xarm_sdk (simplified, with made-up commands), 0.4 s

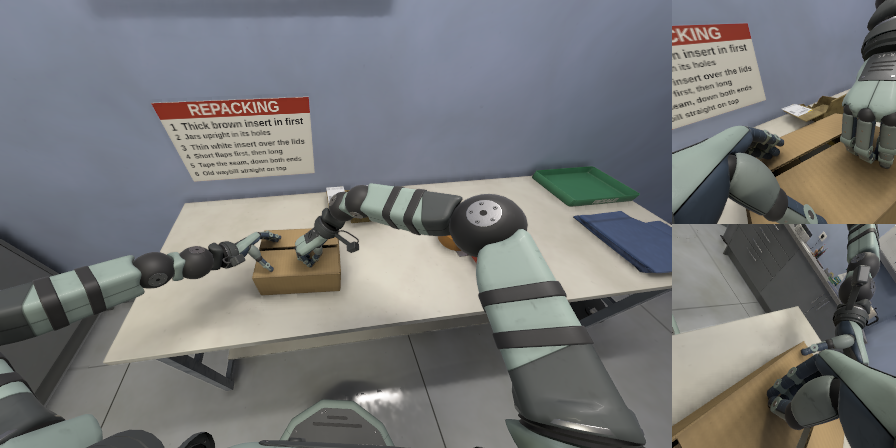R 489 90 118, 1 0 -100, -32 95 0, 0, tips 12 34 102, 18 41 105, 4 39 104, -10 42 102. L 512 197 128, 11 -65 -75, -99 0 -15, 81, tips 13 11 103, 18 -90 104, 3 -86 106, -8 -89 102. Base. Head 2 46. Camera 133 5 647, 69 3 -72, 4 -100 0
right.set_servo_cartesian([489.2, 90.2, 118.1, 179.9, 0.5, -161.2])
right.set_gripper_position(0)
right.move_thumb(11.6, 34.1, 102.4)
right.move_index(18.4, 40.8, 104.9)
right.move_middle(3.6, 39.4, 104.4)
right.move_ring(-10.5, 41.9, 101.8)
left.set_servo_cartesian([512.5, 197.0, 128.1, -169.0, -40.0, -97.1])
left.set_gripper_position(850)
left.move_thumb(12.9, 10.7, 103.0)
left.move_index(18.0, -89.6, 103.7)
left.move_middle(3.3, -85.8, 105.6)
left.move_ring(-8.3, -89.2, 102.4)
base.move(0.0, 0.0, 0.0)
head.move(2.2, 46.0)

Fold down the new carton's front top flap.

right.set_servo_cartesian([488.8, 89.6, 115.4, 180.0, 0.3, -161.3])
right.move_thumb(11.6, 35.4, 102.1)
right.move_index(17.9, 39.3, 104.3)
right.move_middle(3.7, 40.2, 105.1)
right.move_ring(-10.1, 42.1, 101.7)
left.set_servo_cartesian([513.1, 197.7, 121.4, -169.9, -40.0, -96.6])
left.move_thumb(12.8, 10.8, 103.0)
left.move_index(18.0, -89.9, 103.5)
left.move_middle(3.2, -89.1, 104.6)
left.move_ring(-12.6, -87.9, 102.5)
head.move(2.3, 46.0)
